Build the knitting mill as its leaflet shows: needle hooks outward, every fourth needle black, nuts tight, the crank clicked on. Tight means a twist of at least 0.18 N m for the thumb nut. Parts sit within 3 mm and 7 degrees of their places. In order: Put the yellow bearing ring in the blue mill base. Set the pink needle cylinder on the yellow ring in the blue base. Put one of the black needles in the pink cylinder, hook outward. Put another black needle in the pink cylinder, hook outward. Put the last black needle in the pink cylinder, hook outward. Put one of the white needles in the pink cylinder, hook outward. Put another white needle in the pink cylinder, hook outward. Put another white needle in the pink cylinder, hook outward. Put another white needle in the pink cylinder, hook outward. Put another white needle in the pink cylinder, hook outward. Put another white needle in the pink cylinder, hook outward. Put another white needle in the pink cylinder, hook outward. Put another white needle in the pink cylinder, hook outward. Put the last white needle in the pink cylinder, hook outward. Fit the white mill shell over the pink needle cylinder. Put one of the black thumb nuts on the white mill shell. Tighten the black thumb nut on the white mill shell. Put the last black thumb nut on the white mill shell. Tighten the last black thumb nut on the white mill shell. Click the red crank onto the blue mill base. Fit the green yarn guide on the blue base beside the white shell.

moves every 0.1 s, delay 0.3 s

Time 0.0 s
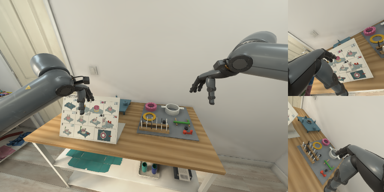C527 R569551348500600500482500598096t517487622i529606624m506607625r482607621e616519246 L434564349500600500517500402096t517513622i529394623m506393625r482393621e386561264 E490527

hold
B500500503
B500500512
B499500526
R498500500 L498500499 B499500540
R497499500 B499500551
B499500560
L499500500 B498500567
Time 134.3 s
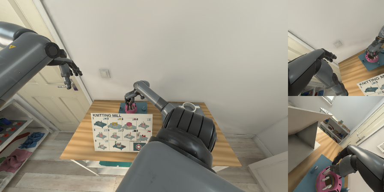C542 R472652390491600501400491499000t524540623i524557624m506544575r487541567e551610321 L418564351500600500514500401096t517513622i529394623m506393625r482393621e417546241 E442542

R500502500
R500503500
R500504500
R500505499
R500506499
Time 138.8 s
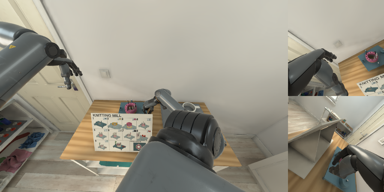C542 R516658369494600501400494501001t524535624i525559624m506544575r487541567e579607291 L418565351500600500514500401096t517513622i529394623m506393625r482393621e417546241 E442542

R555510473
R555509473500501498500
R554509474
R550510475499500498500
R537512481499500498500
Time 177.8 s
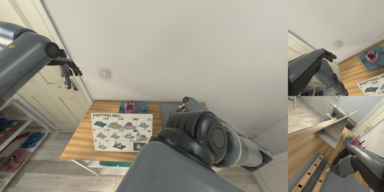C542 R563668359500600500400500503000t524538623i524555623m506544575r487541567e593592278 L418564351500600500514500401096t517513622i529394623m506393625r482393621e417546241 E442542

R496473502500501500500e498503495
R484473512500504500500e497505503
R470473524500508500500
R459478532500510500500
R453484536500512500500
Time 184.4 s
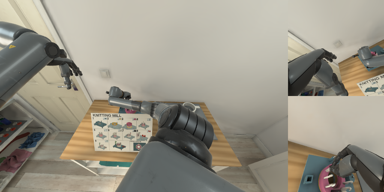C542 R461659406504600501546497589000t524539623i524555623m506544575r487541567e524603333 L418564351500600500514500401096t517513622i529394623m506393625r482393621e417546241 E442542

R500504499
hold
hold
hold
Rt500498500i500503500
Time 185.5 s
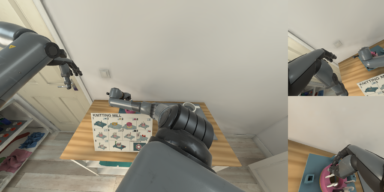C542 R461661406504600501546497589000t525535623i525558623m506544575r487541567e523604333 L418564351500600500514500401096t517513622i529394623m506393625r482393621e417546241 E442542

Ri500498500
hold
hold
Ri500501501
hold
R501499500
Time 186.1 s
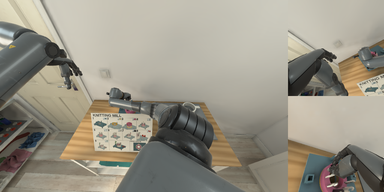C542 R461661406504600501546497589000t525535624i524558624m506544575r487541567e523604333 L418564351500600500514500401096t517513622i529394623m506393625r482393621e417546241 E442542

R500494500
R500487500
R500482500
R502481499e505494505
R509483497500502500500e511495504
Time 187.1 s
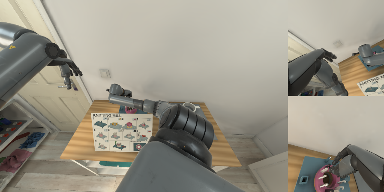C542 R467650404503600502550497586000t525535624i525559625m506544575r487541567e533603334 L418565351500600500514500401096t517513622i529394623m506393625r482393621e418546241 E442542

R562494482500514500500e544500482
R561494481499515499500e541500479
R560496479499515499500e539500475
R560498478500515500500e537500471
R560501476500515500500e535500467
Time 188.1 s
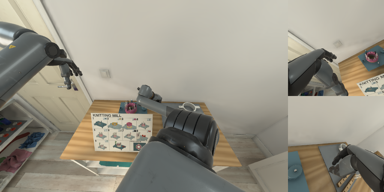C542 R531647383501600500587499549000t525535624i525559625m506544575r487541567e576604305 L418564351500600500514500401096t517513622i529394623m506393625r482393621e417546241 E442542

R551517465500514500500e517493455
R550519464500514500500e514492456
R549519464500514500500e511491457
R549519464500514500500e508490458
R548519464500513500500e505489461
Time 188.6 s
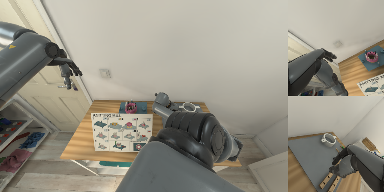C542 R560655365500600499597500525000t525535624i525559625m506544575r487541567e587601281 L418565351500600500514500401096t517513622i529394623m506393625r482393621e417546241 E442542

R544518466500512500500e502490465
R533517475500509500500e500494477
R520516485500506499500
R509510494
hold
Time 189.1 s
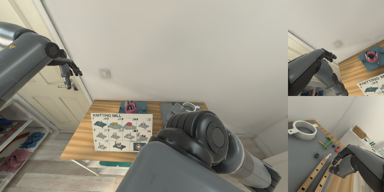C542 R585665346500600500600500501000t525535624i525559625m506544575r487541567e589596262 L418565351500600500514500401096t517513622i529394623m506393625r482393621e417546241 E442542

hold
hold
hold
hold
Rt500496500i500503500
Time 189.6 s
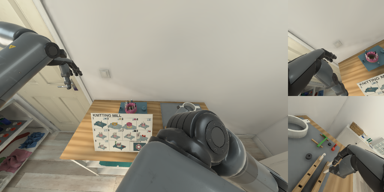C542 R589668344501600500600499497000t525535624i525559625m506544575r487541567e589596261 L418564351500600500514500401096t517513622i529394623m506393625r482393621e417546241 E442542

hold
hold
Ri500502500
hold
hold
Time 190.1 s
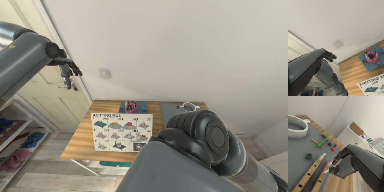C542 R589668344501600500600499497004t525532624i525561625m506544575r487541567e589596261 L418564351500600500514500401096t517513622i529394623m506393625r482393621e417546241 E442542

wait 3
R499506499500500501500
R498511499
R499513499
R500512499
R500507500
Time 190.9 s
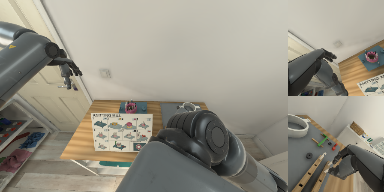C542 R588671344500600500600500497006t525531624i525563625m506544575r487541567e588597261 L418564351500600500514500401096t517513622i529394623m506393625r482393621e417546241 E442542

hold
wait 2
Rt500507499i500494498
hold
Rt500507500
Rt500504500i500496499
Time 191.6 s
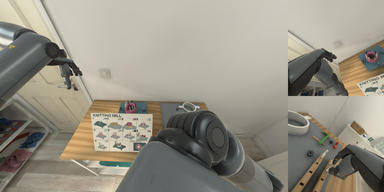C542 R588674343500600500600500497001t525534624i525560624m506544575r487541567e587598261 L418564351500600500514500401096t517513622i529394623m506393625r482393621e417546241 E442542

Rt500502500
Rt500502499
Ri500497500
hold
Rt500503499
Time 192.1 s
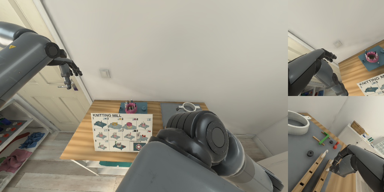C542 R588674343500600500600500497000t525538624i524556623m506544575r487541567e587598261 L418564351500600500514500401096t517513622i529394623m506393625r482393621e417546241 E442542

Rt499504499i499494498
Rt499505499
hold
hold
R500497499
R500492499
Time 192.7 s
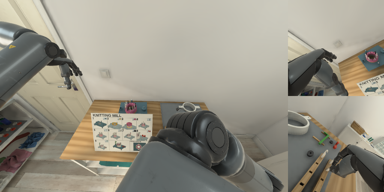C542 R588674343500600500600500497000t524538624i524554623m506544575r487541567e587598261 L418564351500600500514500401096t517513622i529394623m506393625r482393621e417546241 E442542

R500487500
R500483500e505493498
R500479500
R500478501500499500500e500498495
R496481507500495500500e495505497
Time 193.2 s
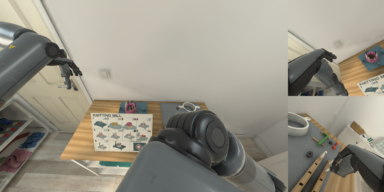C542 R588670343499600500600501497000t523538624i524554623m506544575r487541567e588596261 L418564351500600500514500401096t517513622i529394623m506393625r482393621e417546241 E442542

R491484516500489500500
R483487532500480500500
R476489546500471501500e504503525
R472491553500466501500e503503528
R471490554500464500500e507495533
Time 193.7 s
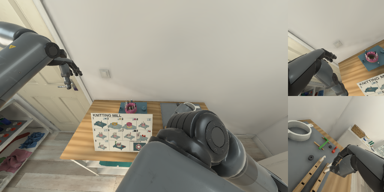C542 R584659351500600500599500515000t523538624i524554623m506544575r487541567e589596263 L418564351500600500514500401096t517513622i529394623m506393625r482393621e417546241 E442542

R470489554500464500500e509489536
R470490553500464501500e508487538
R470490553500464501500e506485539
R468489552500463501500e503484540
R463488549500462501500e500483540
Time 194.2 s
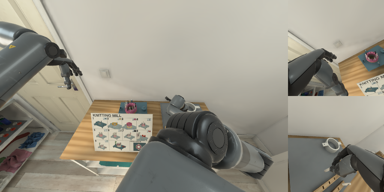C542 R569654379499600498570502572000t523538624i524554623m506544575r487541567e592593282 L418564351500600500514500401096t517513622i529394623m506393625r482393621e417546241 E442542

R459488545501461501500e497481541
R454488539501460500500
R449488532500459500500
R445488525500460501500
R442488519500460501500
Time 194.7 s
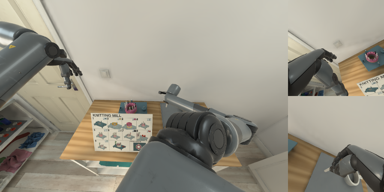C542 R551649402501600497513503599000t523538624i524554623m506544575r487541567e592583304 L418564351500600500514500401096t517513622i529394623m506393625r482393621e417546241 E442542

R440488511500461500500
R438488505500463500500
R438489502500464500500
R438489501500464500500
R438490500500464500500
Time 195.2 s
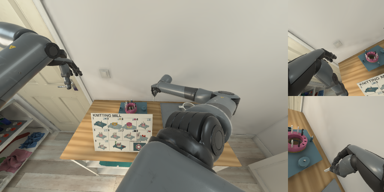C542 R520642413503600498442504582000t523538624i524554623m506544575r487541567e582571325 L418565351500600500514500401096t517513622i529394623m506393625r482393621e417546241 E442542

R439490500499465500500
R440492501500465500500
R442496500500466500500
R456512499500475500500
R474528499501486500500
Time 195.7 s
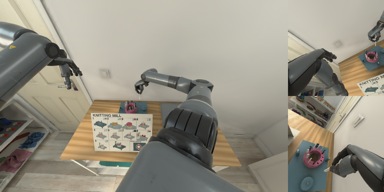C542 R487637414505600500404505529000t523538624i524554623m506544575r487541567e559574341 L418565351500600500514500401096t517513622i529394623m506393625r482393621e417546241 E442542

R490532500501494500500
R498525500
R501514500
hold
hold
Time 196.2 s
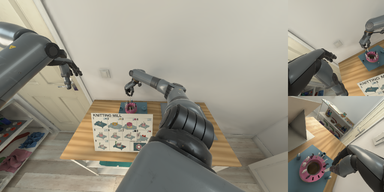C542 R471648414505600502400505496000t523538624i524554623m506544575r487541567e541583345 L418565351500600500514500401096t517513622i529394623m506393625r482393621e418546241 E442542

hold
R500500500
R500500500
hold
hold
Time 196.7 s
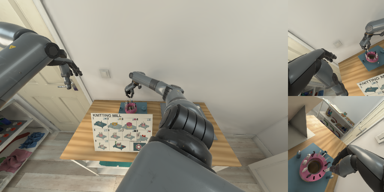C542 R471650414505600502400505497000t523538624i524554623m506544575r487541567e541584345 L418565351500600500514500401096t517513622i529394623m506393625r482393621e417546241 E442542

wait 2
R499501500499502500500
R498503500498504499500
R498504499499503499500
R499504499
hold
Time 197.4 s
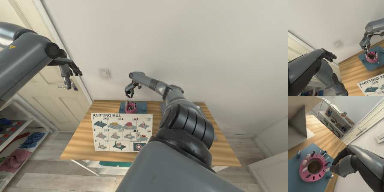C542 R471651414505600501400505499000t523538624i524554623m506544575r487541567e540584345 L418565351500600500514500401096t517513622i529394623m506393625r482393621e417546241 E442542

R500502500
hold
R500501500
R500501500
R500502499
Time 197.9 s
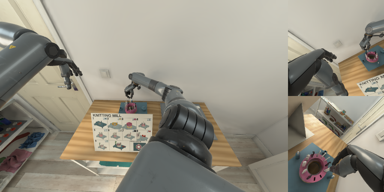C542 R470652414506600500400506501000t523538624i524554623m506544575r487541567e539585344 L418565351500600500514500401096t517513622i529394623m506393625r482393621e417546241 E442542

R500503499
R500505500
R500506500
R500506500
R500505500
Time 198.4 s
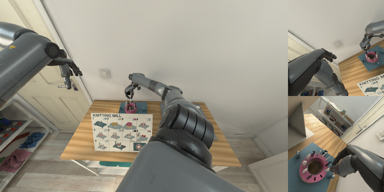C542 R471654414506600500400506500000t523538624i524554623m506544575r487541567e539585344 L418565351500600500514500401096t517513622i529394623m506393625r482393621e417546241 E442542

R500505499
R500505499
R500506499
R500505500
R500505500
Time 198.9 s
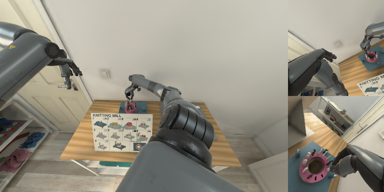C542 R470657414506600500400506500000t523538624i524554623m506544575r487541567e538587344 L418565351500600500514500401096t517513622i529394623m506393625r482393621e417546241 E442542

R500505500
R500506500
R500505500
hold
hold
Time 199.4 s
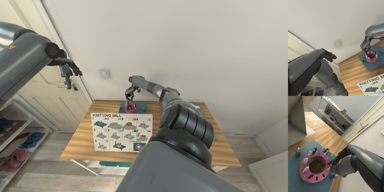C542 R470660414506600500400506500000t523538624i524554623m506544575r487541567e536588343 L418565351500600500514500401096t517513622i529394623m506393625r482393621e417546241 E442542

Rt501497500i500503500
Rt502495500
Rt503496499
Rt501497500i500503500
Rt499500500
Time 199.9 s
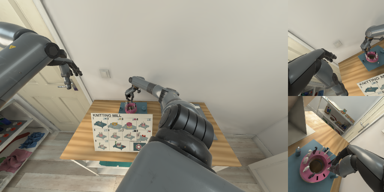C542 R470661414506600501400506500000t524536624i524556623m506544575r487541567e536588343 L418565351500600500514500401096t517513622i529394623m506393625r482393621e417546241 E442542

Rt499501501i500503500
Rt499502500i500503500
Ri500503501
Ri500503501
Ri500501501
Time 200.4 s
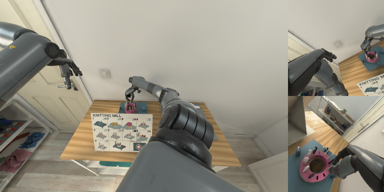C542 R470661414506600501400506500000t525534624i525558622m506544575r487541567e536588343 L418565351500600500514500401096t517513622i529394623m506393625r482393621e417546241 E442542

Ri500500501
Ri500498500
hold
Ri500498499
hold
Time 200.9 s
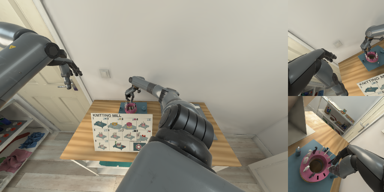C542 R470661414506600501400506500000t525535624i525559624m506544575r487541567e536588343 L418565351500600500514500401096t517513622i529394623m506393625r482393621e417546241 E442542

R500494500i500500499
R500488500i500502500
R500483500i500502501
R502481499500501500500i500499500
R509484496500506500500i500498500
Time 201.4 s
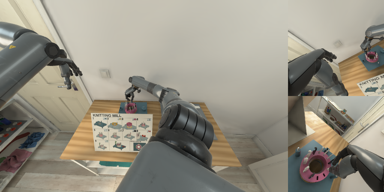C542 R470659414506600501400506500000t525535624i524557622m506544575r487541567e537587344 L418565351500600500514500401096t517513622i529394623m506393625r482393621e417546241 E442542

R517489491500512500500e538489495
R531496484500522500500e556479489
R543502477500530501500
R549506472500534501500
R549506469500535501500i500500501e555480469
